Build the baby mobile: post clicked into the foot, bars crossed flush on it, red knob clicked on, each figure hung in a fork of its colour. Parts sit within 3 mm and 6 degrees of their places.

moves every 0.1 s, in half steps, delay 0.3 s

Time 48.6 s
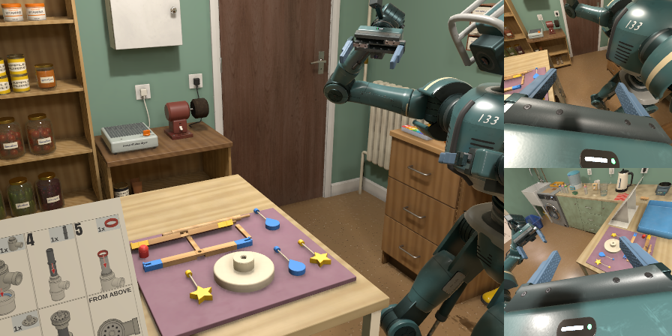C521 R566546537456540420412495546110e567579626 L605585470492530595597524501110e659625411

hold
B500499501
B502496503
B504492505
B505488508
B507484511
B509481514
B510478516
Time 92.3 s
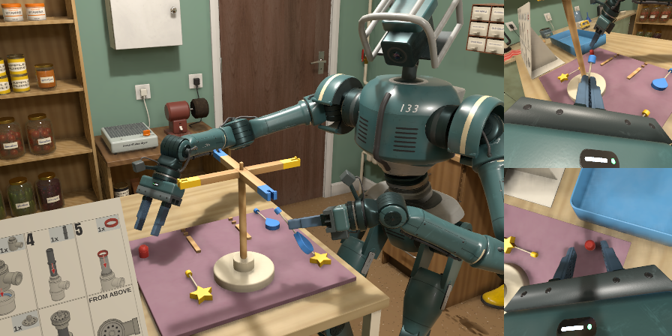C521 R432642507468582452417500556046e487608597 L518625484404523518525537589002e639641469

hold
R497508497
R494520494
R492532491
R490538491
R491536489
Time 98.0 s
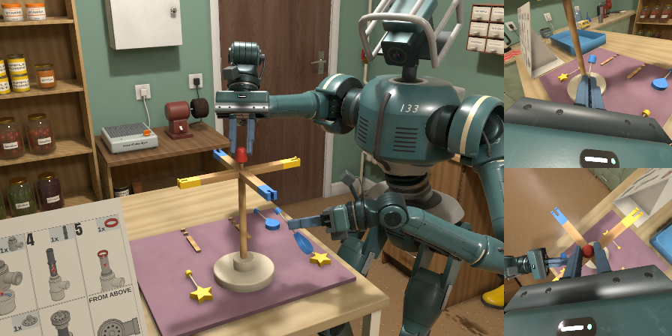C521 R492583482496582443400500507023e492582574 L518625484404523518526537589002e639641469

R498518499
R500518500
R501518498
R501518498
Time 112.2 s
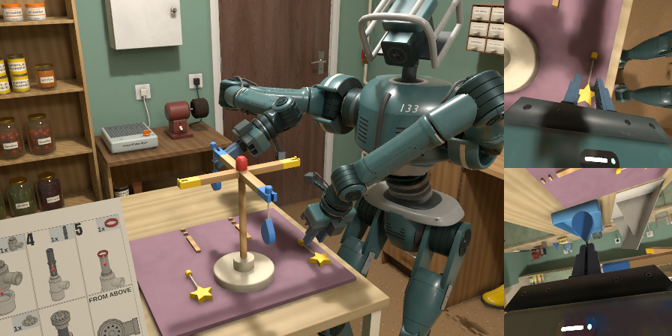C521 R475602518419551470535500406002e484578600 L534646501474587543590505544026e606552466

hold
hold
hold
R501496498501502498500 L500510506e498514493
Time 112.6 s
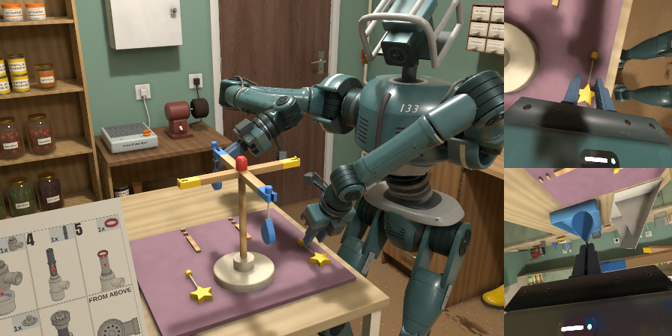C521 R475602518419550470535500407002e484578600 L534647502475587543590504544026e605552466

R501494496501504498500 L498524512e496526488
R503492492500504500500 L497534516500502500500e489532490
R504494489500504500500e506486483 L496538520e484532492
R504496487e506480483 L494530517
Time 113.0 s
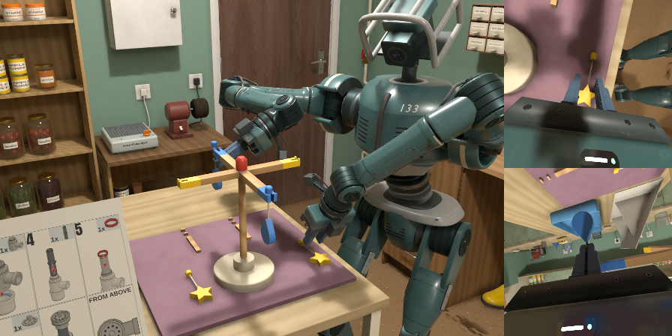C521 R475601517419551471534500406002e485577600 L534648503475587543590504544026e605553466

R507500485e506484483 L495516509
R508502484e506490483
R508500482 L500502500
R507500485
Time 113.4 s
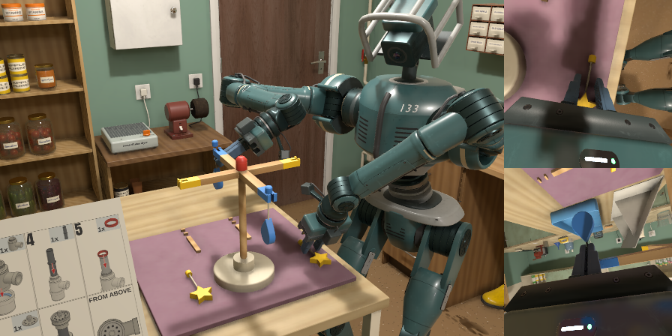C521 R477600514419551473532500405002e486574596 L532655506475587543590504543026e602559465

R505502491e503492492
R503508497e503486497
R501510498e502488501
R500508500e502492501
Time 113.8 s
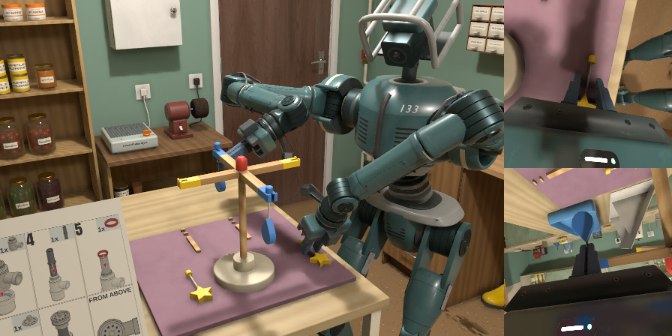C521 R478601511419551472532500405002e487573592 L532655506475587543590504543026e602560465

R500506500e500498500
hold
hold
hold
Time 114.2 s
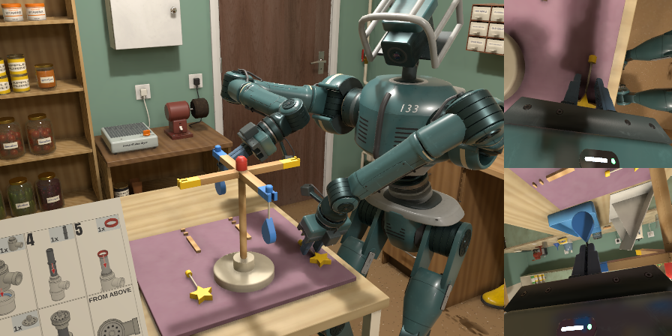C521 R478602511419551472532500405002e487571592 L533655506475587543590504543026e602560465

R500500500500500500524 L500500500500500500474
hold
hold
hold
hold
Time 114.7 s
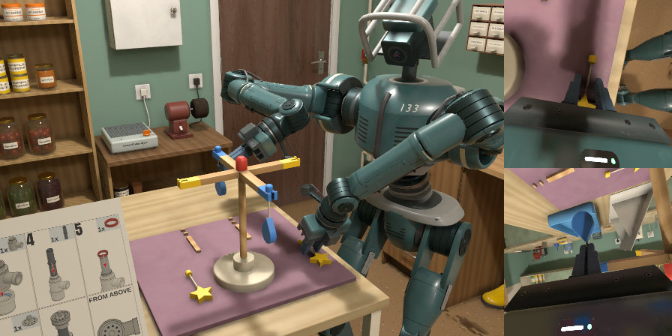C521 R478603511419551472532500405002e487571592 L533655506475587543590504543021e601560465

hold
R506500502 L502492501502500501500
R513502506 L504480501
R519504519499500497500 L509460503505500504500
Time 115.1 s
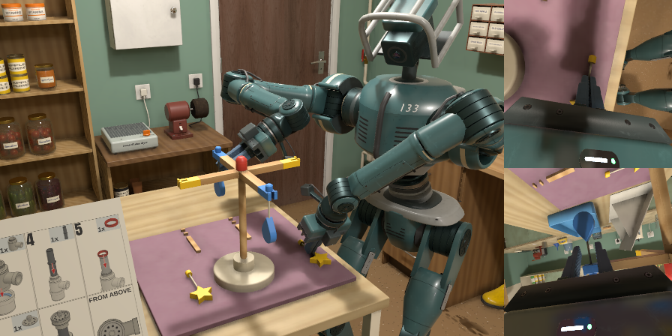C521 R478603511419551472532500405026e487571592 L533655506475587543590504543001e601559465

R523508539494502492500 L520436509513502506500
R513512561490504484500 L527416515520504511500
R496512581487506477500 L534404520526504511500
R479514590486508472500 L532398523530504510500
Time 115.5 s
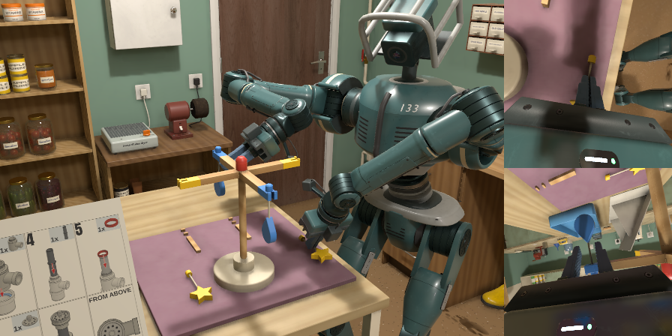C521 R481603514420552472532499405026e486571595 L534649507473585546590505543002e608557462

R466516590484510472500 L525394525532504511500e573512478
R453518579484514472500 L517394525535504509500e556512485
R438522566488520473500 L508392526535506508500e535514489
R424524553489524475500 L496390526535506508500e518516491
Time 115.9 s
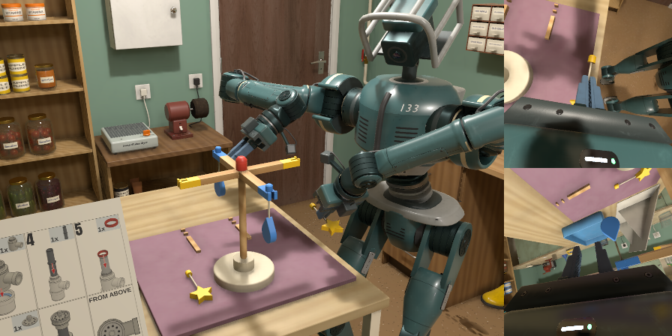C521 R479606532428563470526484405026e484576618 L541627511468571562591504542002e626558456

R415528541490526478500 L487390527535506508500e502516494
R412530538492528480500 L476394528535506508500e487514496
R413530539491530482500 L466396527535506508500e471514499
R417530546490530480500 L455400527537506510500e458518501
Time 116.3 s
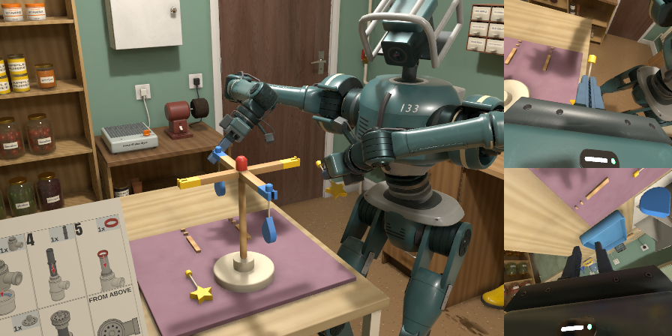C521 R465611546437573473507471405026e487581634 L541603517467551579592499539002e631560454

R424528553488528479500 L448404529536506512500e446518505
R429528554486526479500 L443410532534506511500
R432528551488526479500 L441414533534508511500
R435526544490524480500 L441420533534510511500
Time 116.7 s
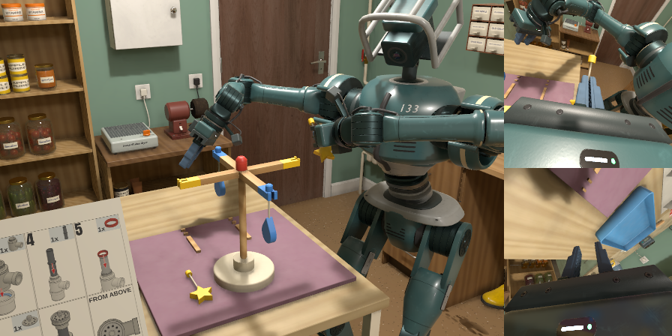C521 R446618555444581481481465408026e489584640 L533581523468526591594495534002e622563455

R439526537490524480500 L445426532532510511500
R451520526491520482500 L455440529527508509500
R467514516495514490500 L470458522519504506500e455510521
R481506506497508495500 L484478511509502503500e477500513
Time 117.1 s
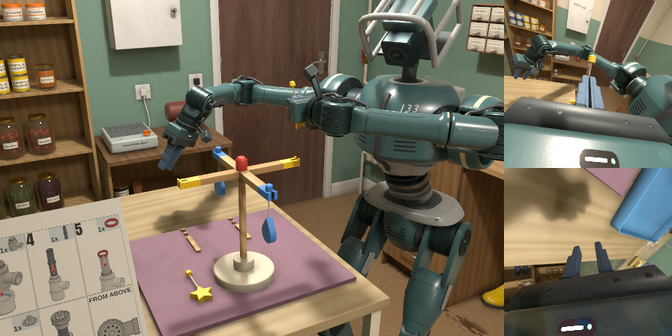C521 R432624566455588483458462418026e490585641 L521562530474500597596496526002e606569459

L494492504504500501500
hold
hold
R499500502
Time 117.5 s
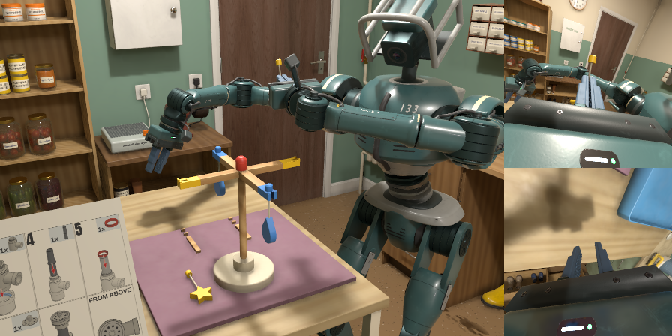C521 R425626569460590484447463424026e489586639 L515554534478487597597497522002e599570462

hold
hold
R499500502
hold
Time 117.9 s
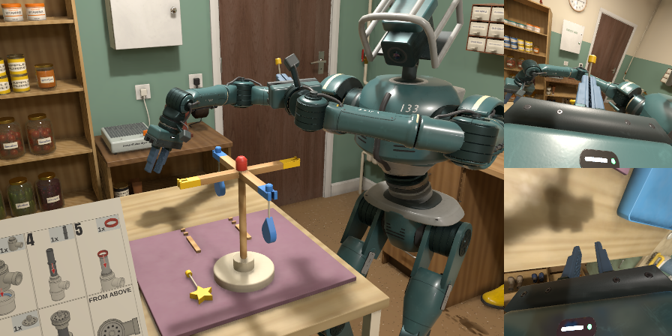C521 R425626569460590484447463423026e489586639 L515554534477487596597497523002e600570462

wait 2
B500500504
B502499515
B503499532
L499500497 B505498547
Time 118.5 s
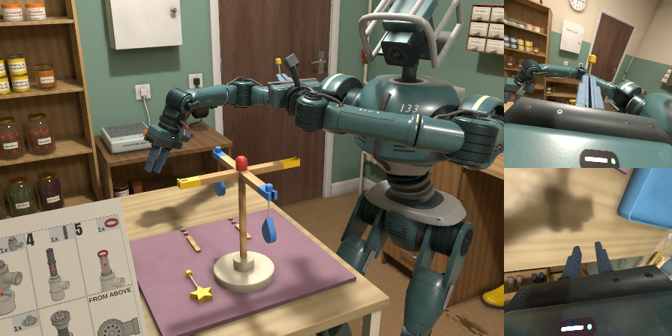C521 R425626569460590484447463423026e489586639 L515554534477487596597497523002e600570462

B506498558
B507498565
B507498568
B507498566
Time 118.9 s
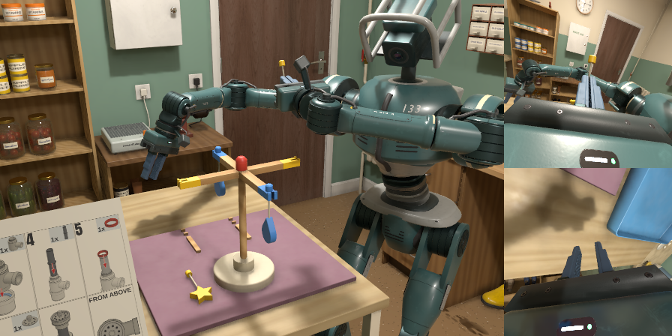C521 R425626548462590480456463418026e480586622 L518554523467487593594497533002e613570461

L500500500 B506498559
B505499548
B504499533
B502499517
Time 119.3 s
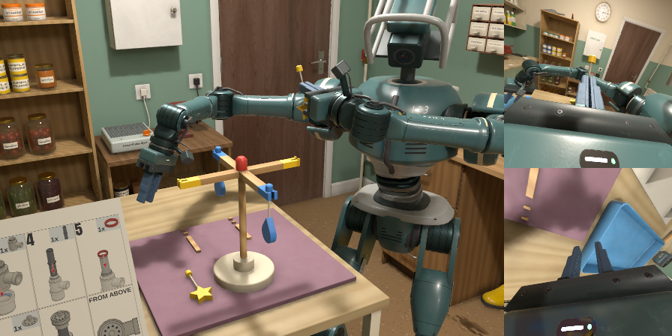C521 R432626510467590472474463411026e471586594 L528554504449487585586497552002e633570462

hold
hold
hold
R501500498
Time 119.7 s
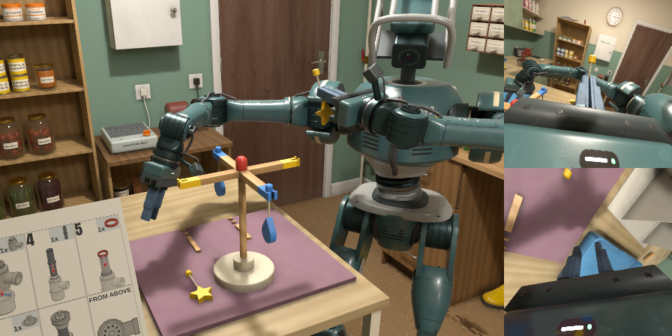C521 R437627494469590470481463409026e469586584 L534554496441487580581497559002e640570464

hold
hold
L500502500
R502504501499502496500 L499514504504498501500
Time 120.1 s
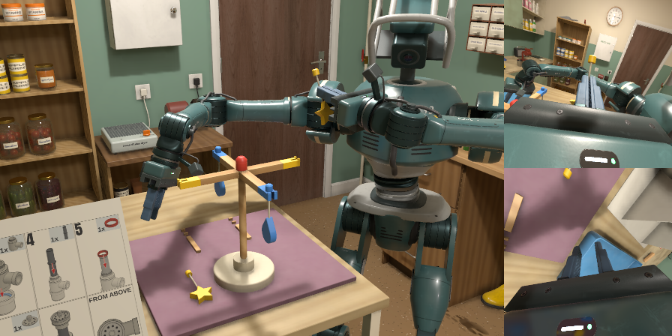C521 R437626495469590470481463409026e469586585 L534554497442487580581497558002e639570464

R506508500499506491500 L495530509507494504500
R511514499497512484500 L495556515512488508500
R515520501495516477500 L498576520513486511500
R518526497494518473500 L508588528513488511500e524588491
R518528496495520471500 L515590532511490510500
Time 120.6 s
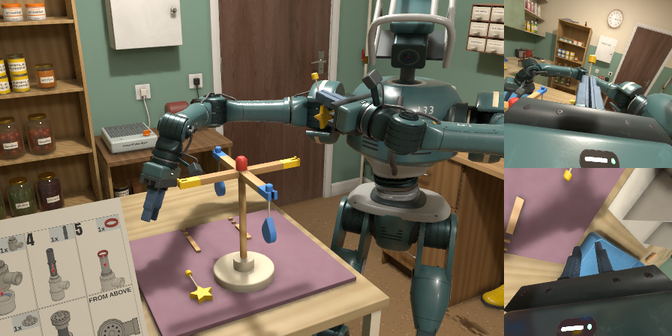C521 R437627495471591470478463410026e469586584 L533558498440484578580496560002e640574463

R520528492495520471500 L515588530511498512500
R520526490495520471500 L511584523512508515500
R518524491493520470500 L492584506513516517500e461578521
R514522496493520470500 L475578487515522518500e432562528
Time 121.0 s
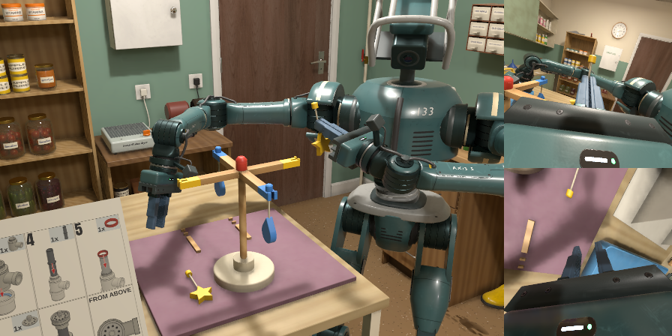C521 R442633494487594469456467416026e469589583 L535578505435470570574496567002e646598462

R513518498495520471500 L463562479515520513500
R516516497494520473500 L459540476511516510500
R525512489494522473500 L468516481
R530512480497522472500 L478502489502502501500
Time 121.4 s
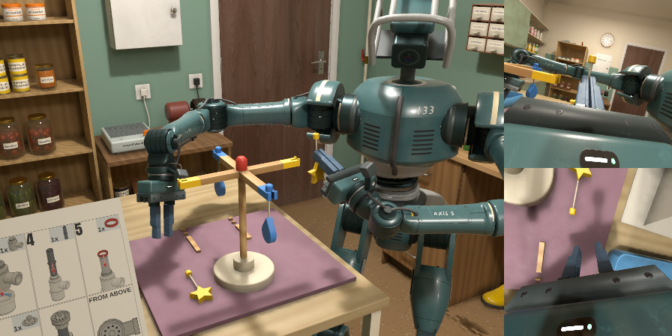C521 R445638493503594465438475426026e469590582 L532595505449455573582499557002e633613467

R537514466498522474500 L490496492
R542518455500524475500 L497498497500500500500
R547518446499524477500
R548518444501522479500 L500500500
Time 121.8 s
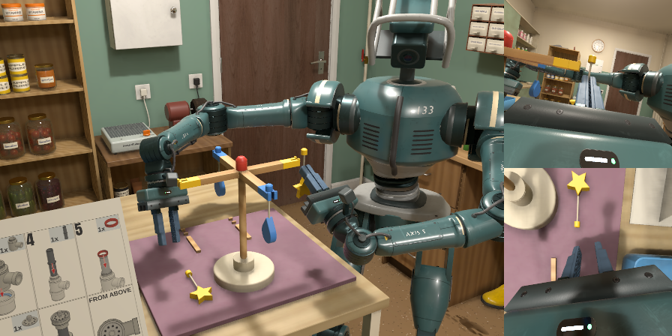C521 R450641490515591461424486437026e469592581 L526599502454451574585500552002e625614470

R539514454501516485500
R525510468501510490500
R513504485
R504500495500502500500
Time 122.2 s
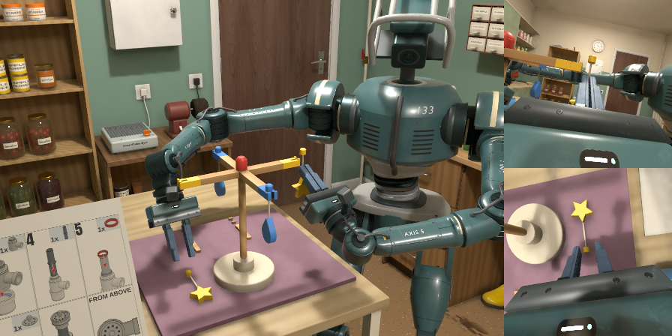C521 R461645478525587457412502453026e470595572 L526599501454451574585500552002e624614470

hold
hold
hold
R503512497 L497500497
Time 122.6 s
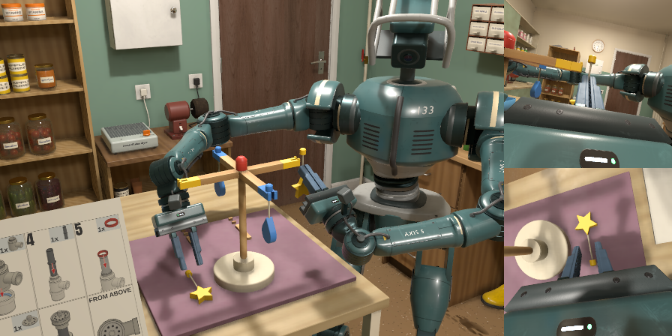C521 R463646475525587457410504456026e471595570 L526599501454451574585500552002e624614470

R506524489500502500500 L493502496
R508534484 L488502492501500503500
R508536482 L486502491
R506528487 L486502491
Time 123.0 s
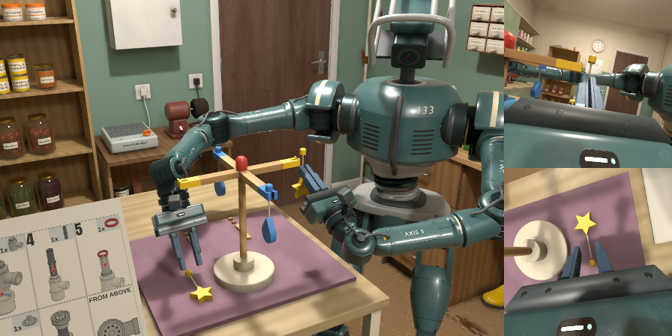C521 R464648474525587457410504456026e471596570 L525599501454451574585500552002e624614471

R504516493 L486500491
R501506496 L484500492
R501502498500502500500 L484500492500498500500
R500500500 L489504494
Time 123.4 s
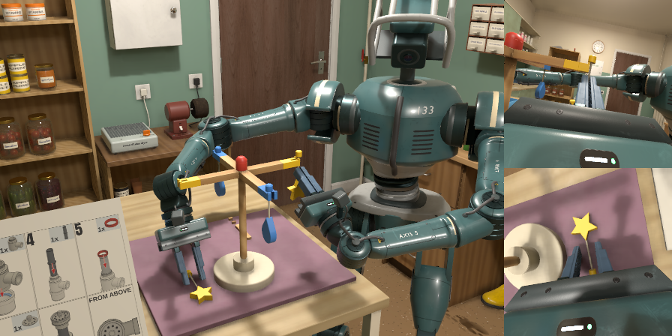C521 R465654471525587457410504457026e472599567 L523599499455450574585501552002e619614473

L495506496
L498506499
L499506502
hold
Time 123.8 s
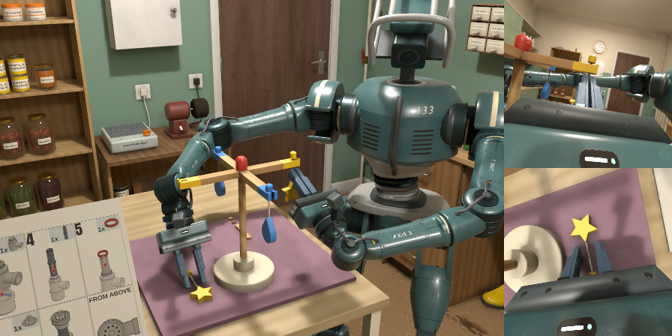C521 R465655471525587456410504458026e472599567 L520600497454450573585501553002e617614474

hold
hold
R500500500500500500474 L500500500500500500524
hold
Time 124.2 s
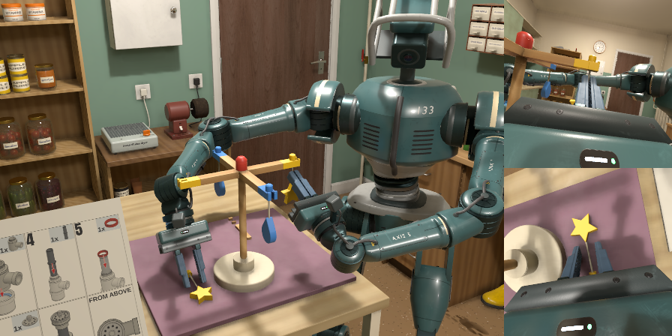C521 R465655471525587456410504458026e472599567 L520601497454450573585501553002e616614474

hold
hold
hold
hold
R500494500 L502500494
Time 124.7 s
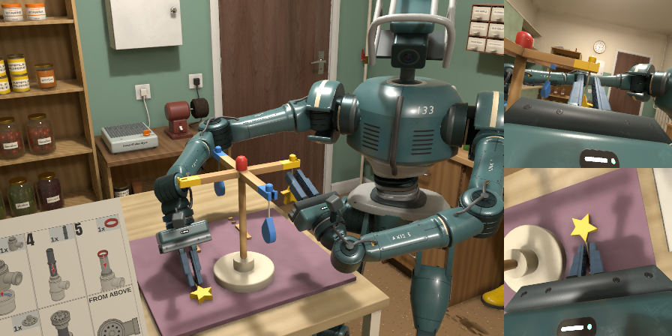C521 R465655471525587456410504458003e472599567 L520601497454450573585501553025e616614474

R500486500501502498500 L506502487
R500478500502506494500e498486499 L516500478498500499524
R498472499503512491500 L523494468497498497500
R497474497505518485500 L533490463497498495500
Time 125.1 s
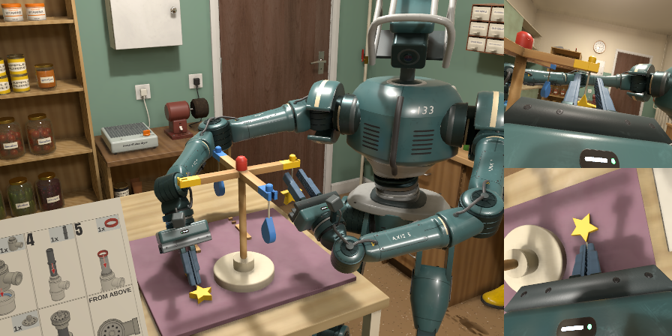C521 R465654471525587456409504458002e472598567 L520601497454450573585500553026e617614474

R497482497506524481500 L542492461497498497500e542484476
R499486497507528479500 L547500467500500500500e540490480
R499488497508528477500 L547508480503502503500
R499488497508528477500 L541510490503502505500
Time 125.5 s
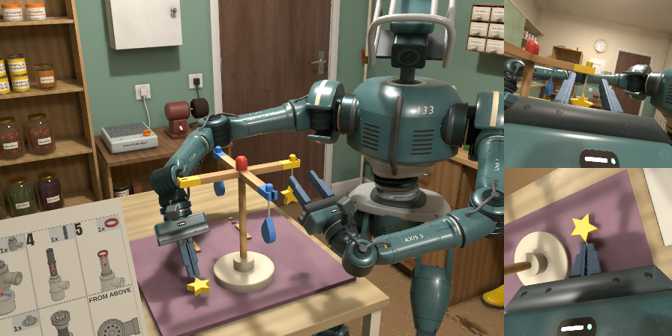C521 R465649471528585456406514468002e472596566 L526599490452452574584499554050e624612470

R499488497508528477500 L530510497503502503500
R498488499508528477500 L517508499
R501490498508528477500
R501490498508528477500
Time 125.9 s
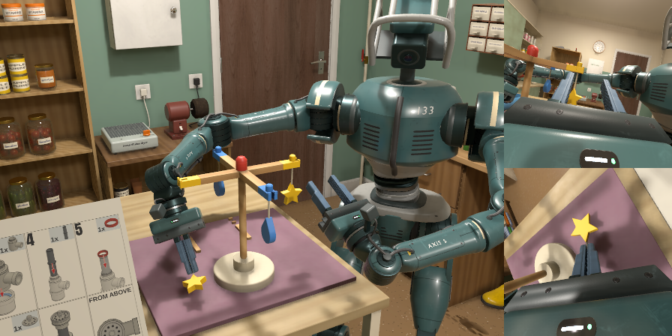C521 R465646470532583455405529487002e472596566 L534601486453451573584500554050e630613468

R501490498508528477500 L500500500
R501490498508528477500
R503488497508528477500
R503488497506528477500
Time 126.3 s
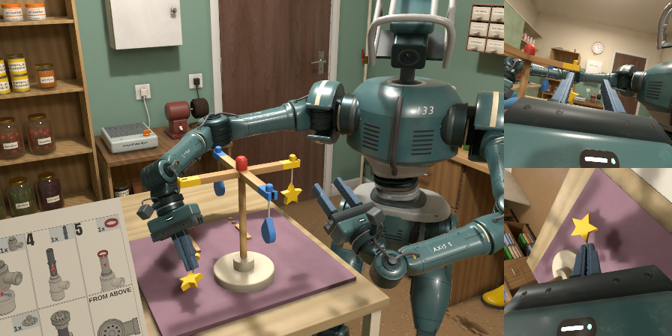C521 R465643470537580452413547512002e472596566 L537602486454450573585500553050e632614468

R503490497506528475500
R501492498508528475500
R501492496508526477500
R501492496506526477500
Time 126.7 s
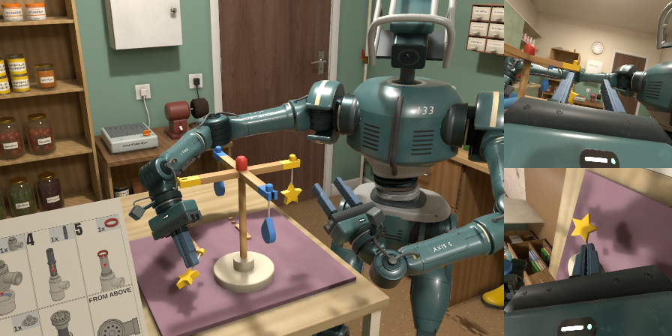C521 R465641469539575448427561533002e471596567 L537602486454450573585500553050e632614468

R499492497506528475500
R497494497506528475500
R497496495508526477500
R495496496508526477500
